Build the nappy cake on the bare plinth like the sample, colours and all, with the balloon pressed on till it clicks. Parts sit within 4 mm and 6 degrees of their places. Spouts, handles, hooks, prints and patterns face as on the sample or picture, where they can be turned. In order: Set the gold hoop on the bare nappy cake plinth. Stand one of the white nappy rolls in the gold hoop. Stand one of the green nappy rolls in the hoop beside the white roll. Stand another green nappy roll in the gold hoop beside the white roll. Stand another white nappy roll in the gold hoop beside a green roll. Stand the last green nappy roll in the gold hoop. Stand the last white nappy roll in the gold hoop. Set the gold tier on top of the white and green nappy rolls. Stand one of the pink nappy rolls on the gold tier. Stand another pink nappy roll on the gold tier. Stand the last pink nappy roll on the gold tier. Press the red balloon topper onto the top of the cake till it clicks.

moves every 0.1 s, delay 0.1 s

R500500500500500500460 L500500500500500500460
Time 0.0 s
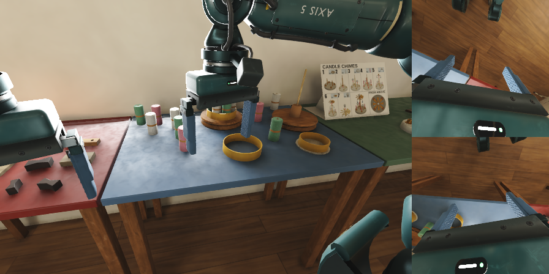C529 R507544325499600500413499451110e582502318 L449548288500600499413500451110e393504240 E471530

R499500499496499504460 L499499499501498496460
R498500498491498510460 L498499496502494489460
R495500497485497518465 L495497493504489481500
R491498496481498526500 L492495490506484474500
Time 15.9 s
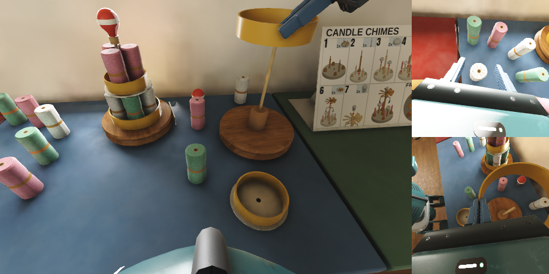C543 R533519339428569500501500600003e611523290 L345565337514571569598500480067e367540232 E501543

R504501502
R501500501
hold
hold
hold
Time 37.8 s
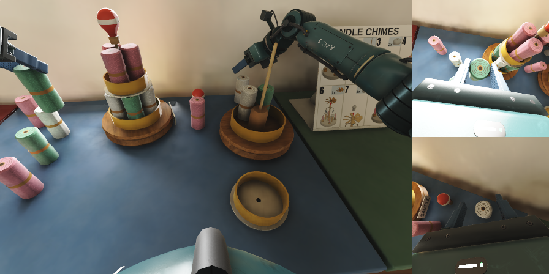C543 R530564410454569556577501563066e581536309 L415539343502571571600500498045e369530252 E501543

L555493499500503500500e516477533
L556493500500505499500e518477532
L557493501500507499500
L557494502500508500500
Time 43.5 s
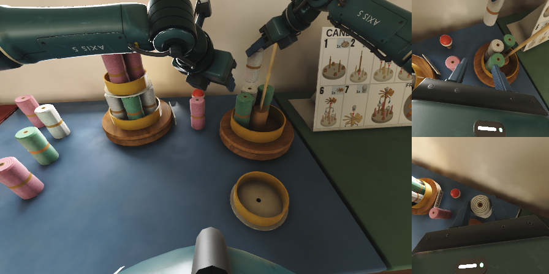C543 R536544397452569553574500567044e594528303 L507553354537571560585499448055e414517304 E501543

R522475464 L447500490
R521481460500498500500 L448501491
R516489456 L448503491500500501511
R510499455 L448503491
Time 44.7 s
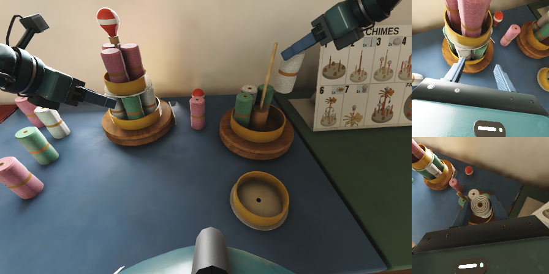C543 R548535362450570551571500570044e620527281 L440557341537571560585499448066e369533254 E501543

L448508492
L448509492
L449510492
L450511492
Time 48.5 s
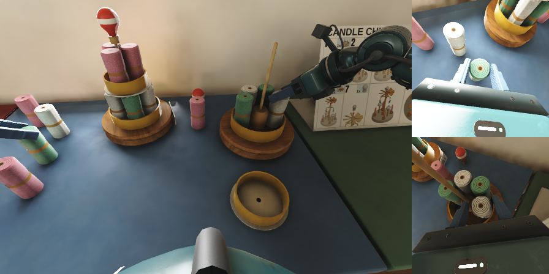C543 R548562362450570551572500570054e624537277 L396573334537571560586499448045e368541227 E501543

R504486478500492500500 L542478495501502500500
R505493464500488500500 L549480494500502500500
R506504455500485500472 L552483494500502500500
R506517453500483500500 L554485494500502500500
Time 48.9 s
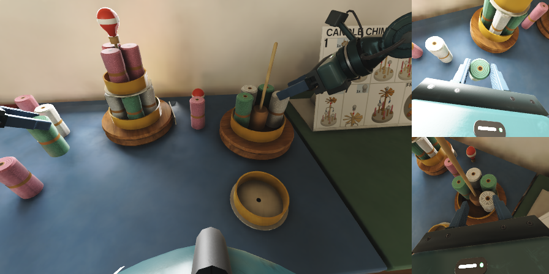C543 R549556353444570545563500578054e627536272 L412564332538571560585500447045e367540230 E501543

R505528455499483500500 L554487495500502500500
R504534458499483500500 L554488496500502499500
R505536460499483500500 L555488496500502499500
R506535461499484500500 L555489496e508484542
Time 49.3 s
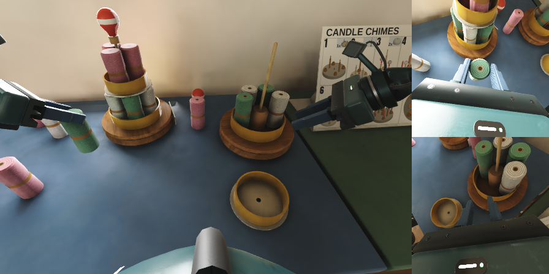C543 R552566333435570530542500591027e633540258 L435558330539571559583500444045e367537241 E501543

R506530466500486500500 L555489497500502500500
R505522474500489500500 L555489498
R503514482500492500500 L555491498500502500500
R502508489 L556491499
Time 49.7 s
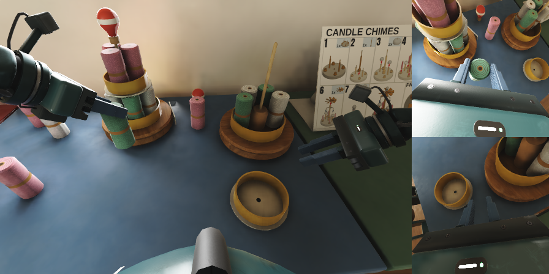C543 R554579319430570517523499597026e636541248 L458554329540571558582500442045e372529261 E501543

R501504494499498500500 L556491500500502499500e534475549
L556492501
L555492502500502500500
L555493503500502500500
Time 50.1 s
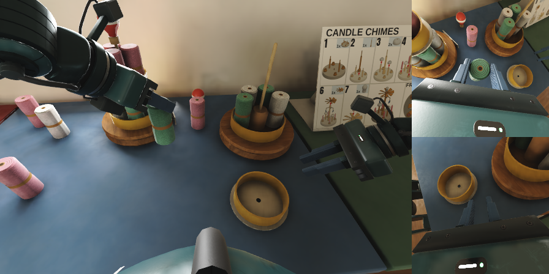C543 R555581316430570513519500598026e636541246 L482550329542571556580500440045e386519283 E501543

L555492505
L555493506501502500500e551484528
L555493508e551486523
L553492510500502499500e550489518
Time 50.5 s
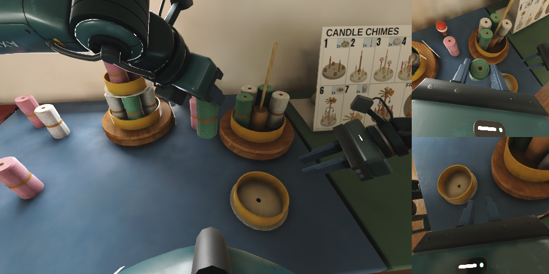C543 R555581316430570513519500598026e636541246 L506547331543571555579501438045e408512299 E501543

L552492514500502499500e549491514
L551491518500502500500e549496512
L549490522500502500500e548498509
L545489526501502500500
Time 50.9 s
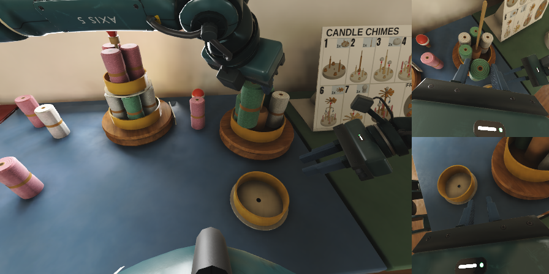C543 R555581316430570513519500598026e636541246 L529544337544571554577500436045e430508306 E501543

L537487526501502500500
L527487523
L517490518
L508493511
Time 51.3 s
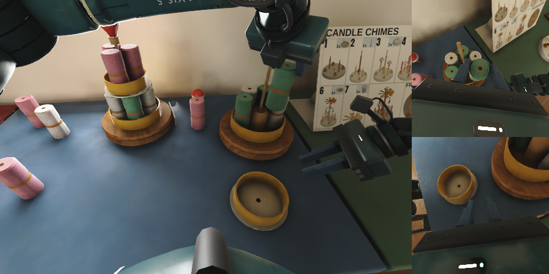C543 R555581316430570513519500598026e636541246 L546539347545572553576501435045e447508307 E501543

L503496505
hold
L500500501
hold
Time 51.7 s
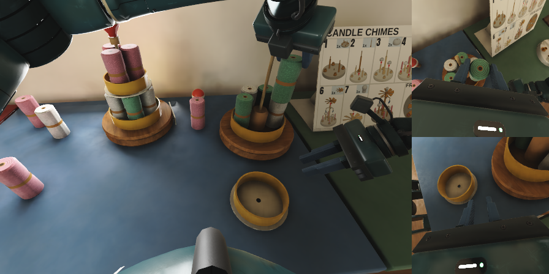C543 R555581316430570513519500598026e636541246 L548537350546571553576501435045e450508307 E501543

hold
hold
L499505499500501500500
L499510499
L499516500
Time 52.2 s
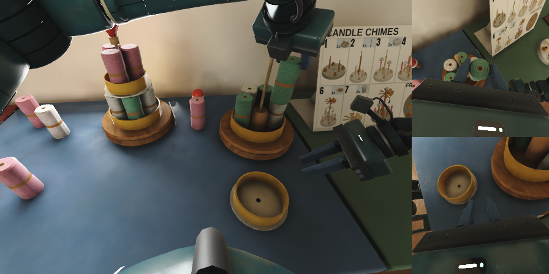C543 R555581316430570513519500598026e636541246 L548539350546571553575501434045e450509308 E501543

L500521500
L500528500
L500534500
L500531500
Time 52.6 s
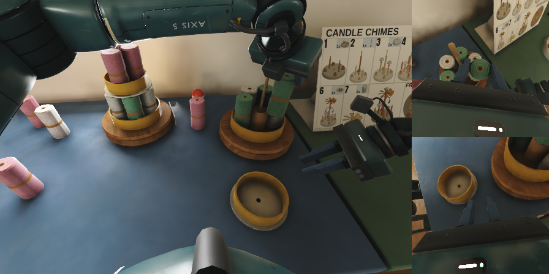C543 R555581316430570513519500598026e636541246 L548549350546571553575500434045e449513309 E501543

L500524500
L500519500
L500517500
L500516500
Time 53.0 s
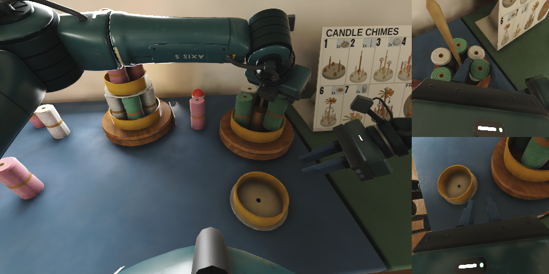C543 R555581316430570513519500598026e636541246 L548559350546571553575500434045e448518311 E501543

L500515500
L500512500
L500507500
L500504500
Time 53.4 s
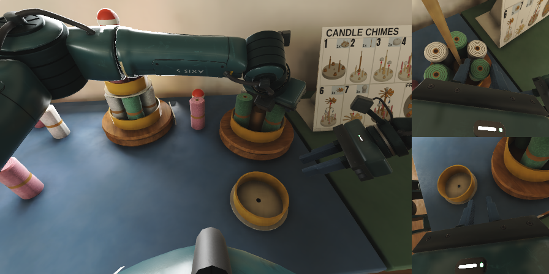C543 R555581316430570513519500598026e636541246 L548565350546571553575500434045e448521311 E501543

L500501500
hold
hold
L500501500500500500510
hold
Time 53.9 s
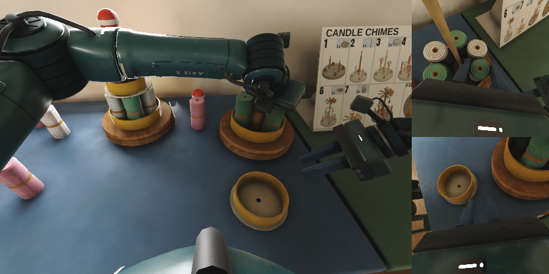C543 R555581316430570513519500598026e636541246 L548565350546571553575500434045e448522312 E501543

hold
hold
L500495500
L500485500
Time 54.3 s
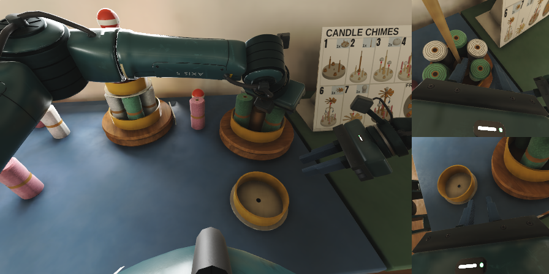C543 R555581316430570513519500598026e636541246 L548565350546571553575500434055e448522312 E501543

L497478495e496485496
L491476488500502500500
L480478479500503500500
L468481473500504500500
